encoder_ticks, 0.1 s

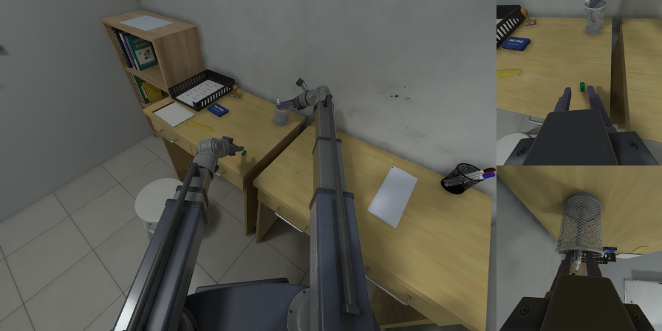R joints 17 184 198 51 -63 110, 949 -270 856, 63 54 -56, -64 76 1, 26. L joints -12 25 52 21 -43 -27, 675 -20 838, 66 -39 -64, -50 -87 0, 32. Torso joints 501. Camera 38 -8 1449, 65 -6 -76, -9 -100 0
2240,184,198,2628,1326,3303,26,1913,25,52,2282,1557,1739,32,501

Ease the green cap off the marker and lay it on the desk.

2240,184,198,2629,1327,3303,26,1913,25,52,2283,1557,1738,32,501
